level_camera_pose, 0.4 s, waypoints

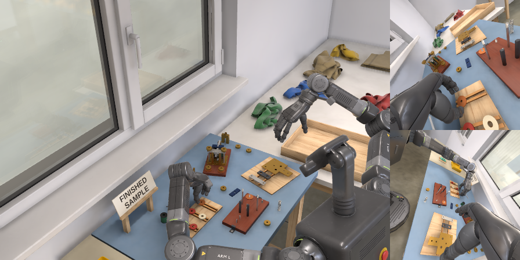R 354 944 1401, 1 100 0, -90 1 -45, 96, tips 15 -12 123, 21 106 124, 4 106 125, -13 107 122, -28 104 102. L -16 1122 1254, 1 100 3, -50 3 -87, 38, tips 15 -21 124, 23 -73 125, 6 -73 125, -10 -40 66, -21 -39 59. Base. Camera 1167, -2 54 84, 100 4 0
R588736600501600500410501455096t500500500i500500500m500500500r500500500l500500500 L496780563501600503450503413038t500500500i500500500m500500500r500500500l500500500 B500500500

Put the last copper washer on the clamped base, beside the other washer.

L496786563501600503450503414038
